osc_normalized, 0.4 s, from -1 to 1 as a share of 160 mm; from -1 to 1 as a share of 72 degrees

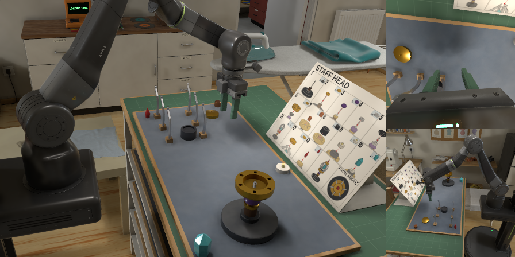R 612 96 978, 0 0 -100, 19 -98 0, 50. Base. Camera 146 -908 1539, 28 82 -50, 95 -30 4

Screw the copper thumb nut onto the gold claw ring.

[0.142, 0.574, -0.128, -0.002, -0.001, 0.123, 0.09, 0.000, 0.000, 0.000]
